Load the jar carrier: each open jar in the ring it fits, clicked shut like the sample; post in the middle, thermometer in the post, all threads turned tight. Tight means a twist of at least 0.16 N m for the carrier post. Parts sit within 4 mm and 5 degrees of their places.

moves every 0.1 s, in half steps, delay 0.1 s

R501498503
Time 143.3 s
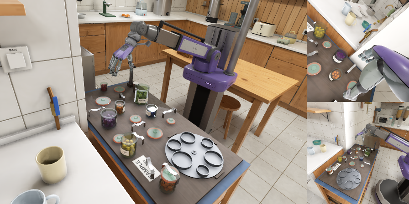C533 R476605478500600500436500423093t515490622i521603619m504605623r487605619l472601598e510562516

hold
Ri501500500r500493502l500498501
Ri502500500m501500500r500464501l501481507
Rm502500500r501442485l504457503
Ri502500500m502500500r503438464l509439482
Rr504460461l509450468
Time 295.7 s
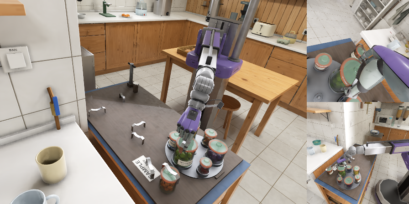C533 R553634390500600500457500410051t515498623i516595621m507532579r492529572l484531563e568582441

Rm500499496r500499496
Rm500499496r500499496l500500497
Rm500500496r500499496
hold
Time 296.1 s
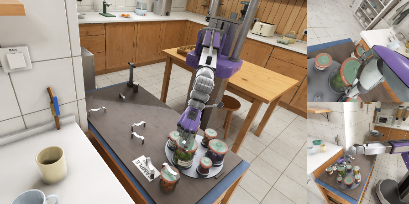C533 R553633390500600499457499410048t515499622i515594621m507531574r492528568l483530559e568582441

Rt502534495i502468499m500501498r500500497l500501499
Rt502533492i502470497m500501498
R497522501
R497530501m500500498r500501498
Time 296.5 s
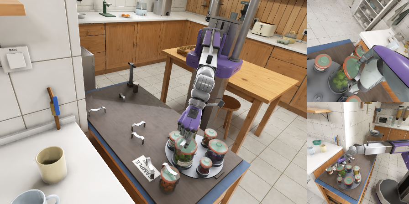C533 R553632390500600498457498410030t515512622i515582623m507532571r492528566l483531557e568581442

R496536500
R494538499
R494532499
R494522499
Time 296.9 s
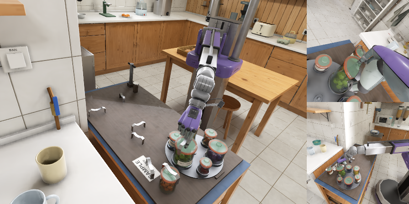C533 R553632390499600497457497410029t515513622i514582623m507532570r492529565l483531556e569582442

R494510499
R494498499
R496496500
hold
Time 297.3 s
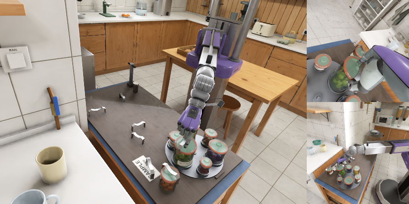C533 R553632390500600499457499410029t515512622i514581623m507532570r492529565l483531556e568581442

hold
Rt497493500i499507499r500500498
Rt496490501i499510499
Rt496491500i499511498
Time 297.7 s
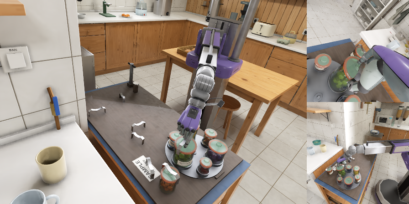C533 R553632390500600500456500410032t514510622i514581623m507532570r492529565l483531556e568580441

Rt497491500i499512498
Rt497493499i499510498
Rt498493498i500509498
Rt498494497i500509497
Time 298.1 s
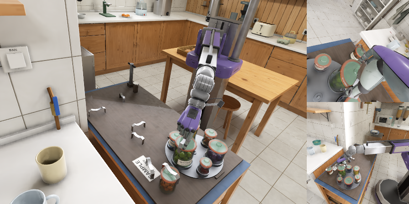C533 R553632390500600500456500410054t511495622i513596620m507532570r492529564l483531556e568581441

Rt498493497i500508497
Rt498490497i500508497
Rt499494499i504509497
Rt500498501i507509497
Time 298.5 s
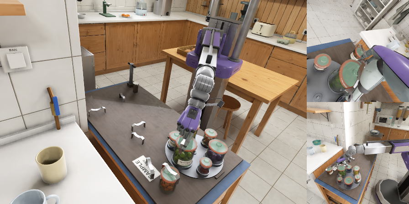C533 R552632390500600500456500410068t509486619i513606617m507532570r492529564l483531556e568581441

Rt500502501i507507497
Rt500502501i505504498
R499498502501502498500i503502499
R497500503505504494500i502501500
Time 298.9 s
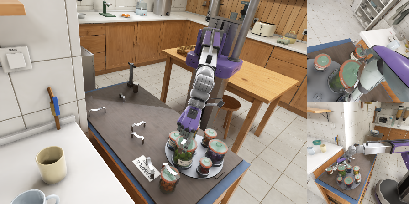C533 R552632390500600500456500410072t508487620i521614614m507532570r492529564l483531556e568581441

R494500504507506490500
R492502503508506488500
R491502505508508486500
R489504504508508486500
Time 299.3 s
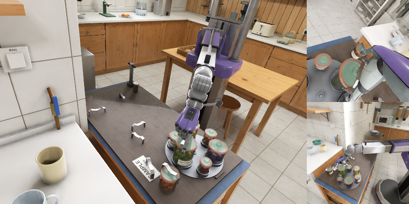C533 R552633390508600505453508412072t508487620i522615614m507532570r492529564l483531556e565580439

R489502504508508488500
R492502503507506490500
R497500503504504491500
R498500504
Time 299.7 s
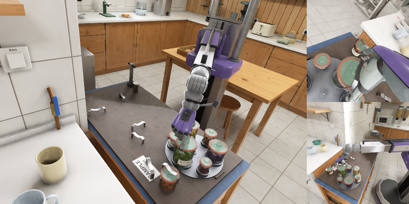C533 R550634391517598510449517415072t508487620i522615614m507532570r492529564l483531556e561579436

hold
hold
hold
Rt506508502i493486506m499504517r499503514l499501514
Rt506510502i493484506
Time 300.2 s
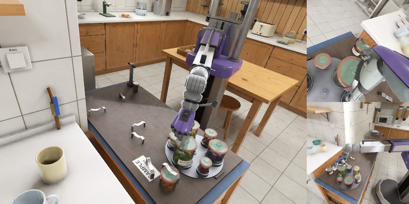C533 R550634391518598510449518416071t509487620i522614614m507532570r492529565l483531557e560579436

hold
Rt502502501i499497501
Rt500514502i501487504m500500499r500499498l501500500
Rt499527501i501475505m501498496r500499496l501499496
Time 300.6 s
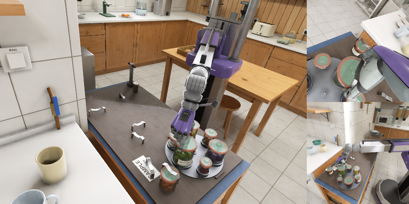C533 R550634391518598510449518416064t514492622i515605618m506536587r491532578l482532570e560579436

Rt499537500i501468505l502499496
Rm501498496r500499496l502499496
Rm500498496r500499496l502500496
Rm500498496r500499496l501499496
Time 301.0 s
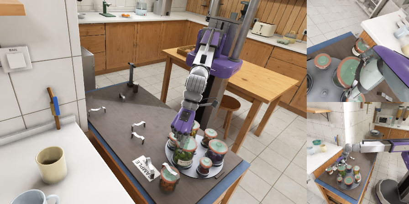C533 R550634391518598510449518416060t512493622i516603619m507534582r491530574l483531565e560579436

Rt502535500m500499496r500499496l501499496
Rm500499496r500499496l500499496
Rm500499496r500499496
Ri501469504m500499496r500499496
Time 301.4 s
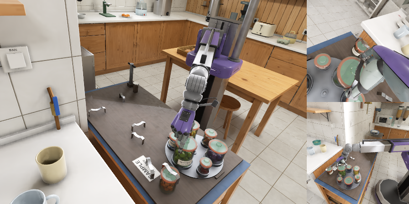C533 R550634391518598510449518416059t511493622i516603619m507532577r492529570l484530560e560579436

Rm500500496r500499496l500501499
R499492502
R496478500m500500497r500500496l500501499
R496468500499500502500
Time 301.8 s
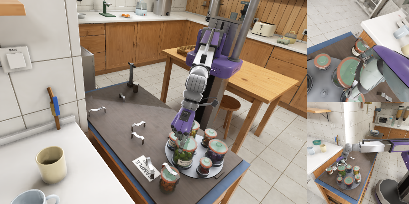C533 R550633391518598510449518416059t511493622i517603619m507532573r492528567l483530558e560579435

R497464501497500507500m500501498
R504470502493500510500
R507480503492500512500
R511490505492500514500
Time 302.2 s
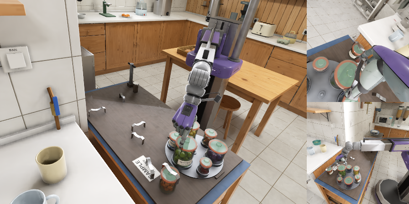C533 R550627390513599507449513415059t511493622i517603619m507533570r492528565l483531557e561574436

R511492505492498514500
R510492507492498514500
R508492506494500513500
R507494503496500509500
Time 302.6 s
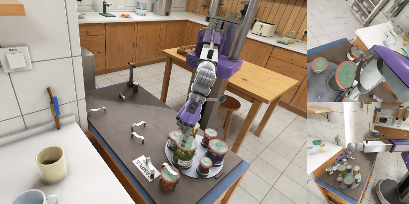C533 R551626391503600501448503414059t511493622i517603619m507533570r492528565l483531557e567575440

hold
R499496502497500501500
R498496504
hold
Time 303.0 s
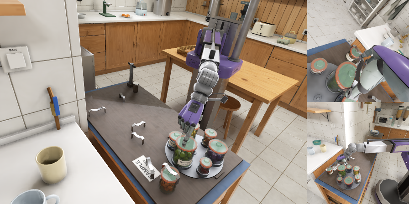C533 R552625391500600500448500414059t511493622i517603619m507533570r492528565l483531557e570575441

hold
hold
R501500503497500503500
R500506504492500507500
R500518504492500507500
